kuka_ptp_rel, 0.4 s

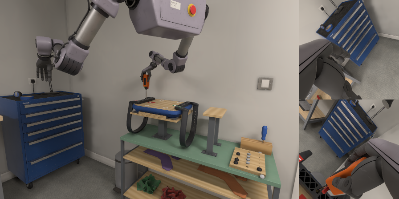R joints 33 13 79 32 -78 -41, 642 -314 1184, 10 -6 -99, 78 62 4, 31, tips 32 26 123, 23 74 126, 5 70 125, -12 64 119, -32 66 109. L joints 24 24 90 24 -77 0, 592 424 1201, 0 0 -100, -100 0 0, 96, tips 15 12 123, 26 -105 124, 5 -106 125, -16 -106 122, -40 -102 103. Torso joints 748. Base. Camera -578 481 1263, 81 -56 -17, -56 -83 2

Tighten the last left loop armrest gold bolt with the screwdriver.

R: PTP_REL {A1 3.16, A2 1.51, A3 -1.43, A4 5.20, A5 -5.17, A6 -6.43}
R: GRIP(16.5)
R: SET_thumb({thumb_x -3.4, thumb_y 0.2, thumb_z 0.8})
